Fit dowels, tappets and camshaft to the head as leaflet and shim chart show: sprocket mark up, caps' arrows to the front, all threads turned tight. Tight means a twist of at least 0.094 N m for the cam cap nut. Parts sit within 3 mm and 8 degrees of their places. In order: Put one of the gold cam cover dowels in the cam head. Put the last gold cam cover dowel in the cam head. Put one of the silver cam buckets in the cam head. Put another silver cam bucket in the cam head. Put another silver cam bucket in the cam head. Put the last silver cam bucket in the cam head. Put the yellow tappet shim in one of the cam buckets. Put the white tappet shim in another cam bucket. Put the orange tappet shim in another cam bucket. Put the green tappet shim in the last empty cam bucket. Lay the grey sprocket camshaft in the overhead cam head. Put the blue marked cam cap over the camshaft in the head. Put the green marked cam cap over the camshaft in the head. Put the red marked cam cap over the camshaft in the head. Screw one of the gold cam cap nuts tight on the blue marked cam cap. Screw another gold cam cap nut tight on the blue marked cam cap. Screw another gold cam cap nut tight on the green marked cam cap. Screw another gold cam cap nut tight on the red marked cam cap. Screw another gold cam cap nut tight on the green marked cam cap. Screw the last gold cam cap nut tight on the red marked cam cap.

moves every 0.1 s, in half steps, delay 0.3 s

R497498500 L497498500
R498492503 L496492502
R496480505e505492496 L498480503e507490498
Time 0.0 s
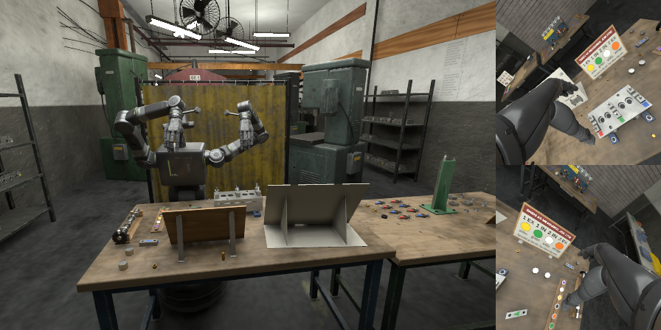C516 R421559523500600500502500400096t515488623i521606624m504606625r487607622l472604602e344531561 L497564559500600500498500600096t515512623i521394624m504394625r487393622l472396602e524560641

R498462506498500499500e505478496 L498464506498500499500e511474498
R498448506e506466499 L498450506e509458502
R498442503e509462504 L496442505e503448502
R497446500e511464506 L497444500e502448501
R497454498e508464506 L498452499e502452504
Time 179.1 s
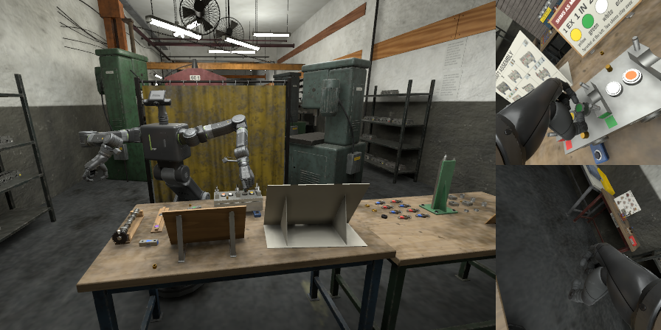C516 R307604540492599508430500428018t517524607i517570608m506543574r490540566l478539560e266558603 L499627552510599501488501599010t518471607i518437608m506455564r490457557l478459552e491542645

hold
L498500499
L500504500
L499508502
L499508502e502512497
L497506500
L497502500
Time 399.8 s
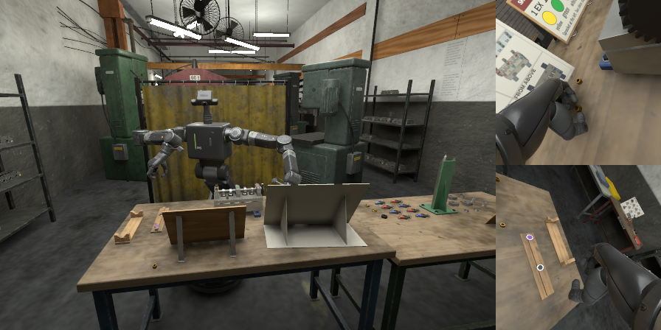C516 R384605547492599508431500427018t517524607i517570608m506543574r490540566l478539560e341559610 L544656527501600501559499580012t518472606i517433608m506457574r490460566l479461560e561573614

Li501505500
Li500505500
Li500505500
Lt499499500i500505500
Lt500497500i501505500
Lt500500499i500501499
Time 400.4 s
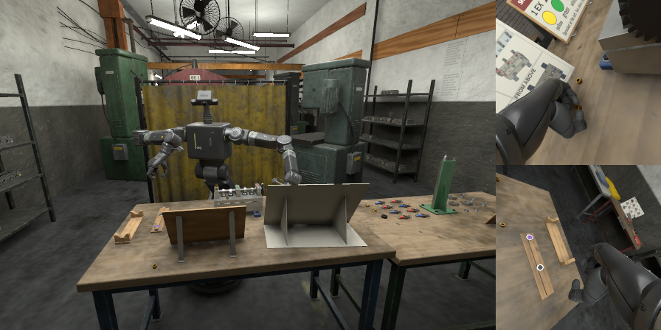C516 R384605547492599508431500427018t517524607i517570608m506543574r490540566l478539560e341559610 L544656527501600501559499580004t518468606i518440608m506457574r490460566l479461560e561573614

Lt501497498i501503497m500500498r500500498l500500498
Lt501495497i501505496m500500497r500500497
Lm500500497r500500497l501500497
Lt500494498i501506497m500500497r500500497
Li501507497m500500497r500500497l501500498
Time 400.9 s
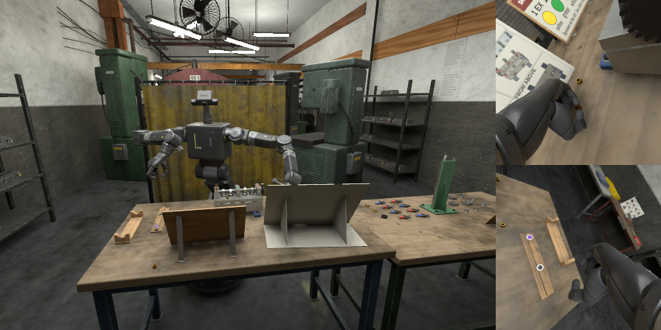C516 R384605547492599508431500427018t517524607i517570608m506543574r490540566l478539560e341559610 L545656527501600501559499580002t518467606i519442608m506457572r490460564l479460558e561573614

Lm500500497r500500497l500500498
Lm500500497r500500497l500500498
hold
L499492502m500500497r500499498l500499498
L499482502
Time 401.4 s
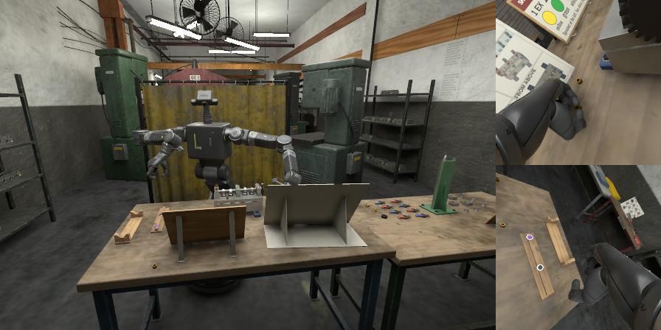C516 R384605547492599508431500427018t517524607i517570608m506543574r490540566l478539560e341559610 L544656527501600501559499580002t518466606i518442608m506457568r490460560l479460555e561573614

L498466503
L495448504m500499498r499499498l500499498
L488428506
L480404507
L460388513499502502500m500499499r500498499
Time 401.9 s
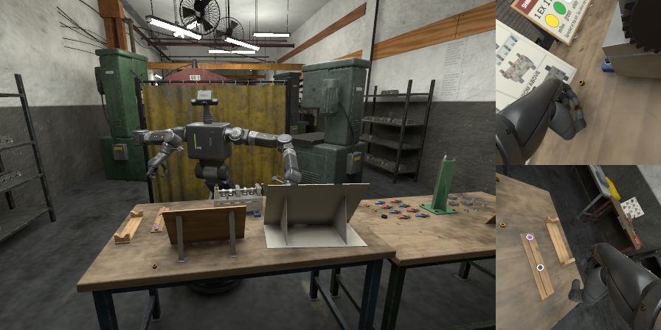C516 R384605547492599508431500427018t517524607i517570608m506543574r490540566l478539560e341559610 L544650527501600500559499580002t518466606i518443608m506456564r490459557l479459552e562570615

L443386519500504503500
L422394527502506501500e510472527
L407408530500506500500
L393422532500506500500
L385438536502506501500
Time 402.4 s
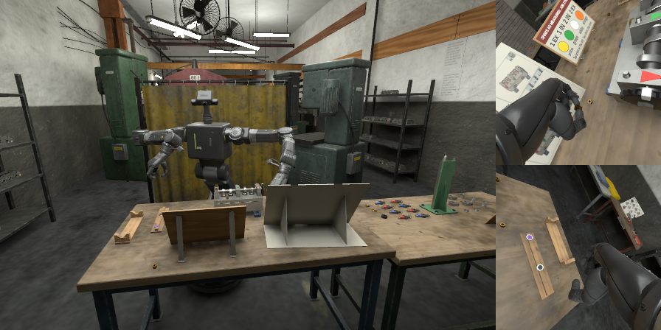C516 R384604547492599508431500427018t517524607i517570608m506543574r490540566l478539560e341559610 L535627530500600500561500579002t518466606i518443608m506455563r490457556l478459551e564560621

L377454537500508503500
L375472539499508502500
L384492538500508500500
L400514533502506501500
L432528521
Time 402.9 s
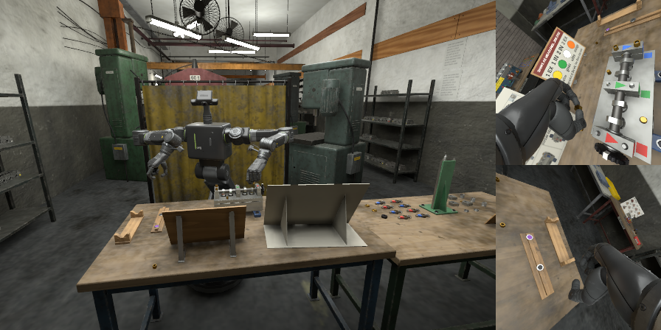C516 R384604547492599508431500427018t517524607i517570608m506543574r490540566l478539560e341559610 L507611539500600500565500576002t518466606i518443608m506455563r490457555l478459551e565559622

L467534510
L491526506
hold
hold
L498496503
